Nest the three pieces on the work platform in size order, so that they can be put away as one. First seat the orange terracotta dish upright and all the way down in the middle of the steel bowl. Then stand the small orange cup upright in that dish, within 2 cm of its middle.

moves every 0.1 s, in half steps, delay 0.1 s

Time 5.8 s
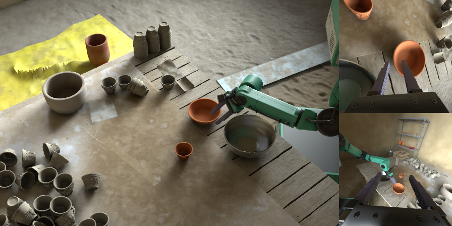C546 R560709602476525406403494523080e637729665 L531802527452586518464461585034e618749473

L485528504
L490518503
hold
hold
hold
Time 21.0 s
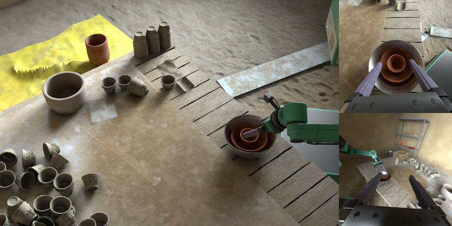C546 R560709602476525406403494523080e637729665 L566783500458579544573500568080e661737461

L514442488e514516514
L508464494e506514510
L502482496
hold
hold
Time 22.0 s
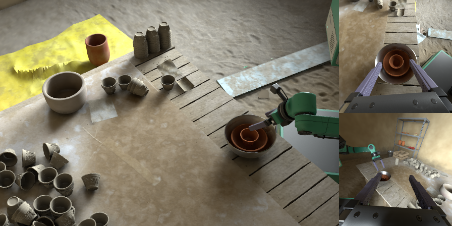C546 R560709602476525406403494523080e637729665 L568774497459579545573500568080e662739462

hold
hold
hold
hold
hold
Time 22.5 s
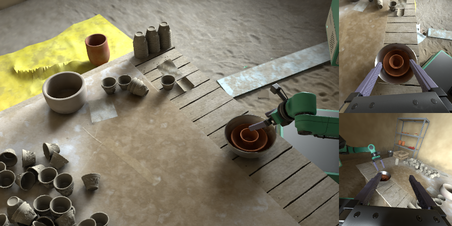C546 R560709602476525406403494523080e637729665 L568774497459579545573500568080e662739462

done
